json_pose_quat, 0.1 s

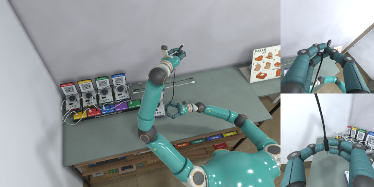R 510 228 266, 12 99 1, 99 -12 3, 6, tips 0 -14 129, 12 9 131, -12 10 130. L 535 199 750, 72 -66 -21, -53 -72 46, 0, tips 0 4 144, 12 -9 147, -12 -1 145. Base. Camera -124 531 1388, 58 -12 -80, -22 -97 -1
{"right": {"position": [0.510, 0.228, 0.266], "rotation": [0.465, -0.520, -0.474, -0.537], "gripper": 0.006, "thumb": [0.000, -0.014, 0.129], "index": [0.012, 0.009, 0.131], "middle": [-0.012, 0.010, 0.130]}, "left": {"position": [0.535, 0.199, 0.750], "rotation": [0.363, 0.772, -0.102, 0.512], "gripper": 0.000, "thumb": [0.000, 0.004, 0.144], "index": [0.012, -0.009, 0.147], "middle": [-0.012, -0.001, 0.145]}, "base": [0.000, 0.000, 0.000]}

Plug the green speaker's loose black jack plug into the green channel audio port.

{"right": {"position": [0.511, 0.229, 0.266], "gripper": 0.000, "thumb": [0.000, -0.010, 0.127], "index": [0.012, 0.005, 0.129], "middle": [-0.012, 0.006, 0.128]}, "left": {"position": [0.535, 0.200, 0.750], "thumb": [0.000, -0.015, 0.134], "index": [0.012, 0.008, 0.139], "middle": [-0.012, 0.012, 0.138]}, "base": [0.001, 0.010, -0.009]}
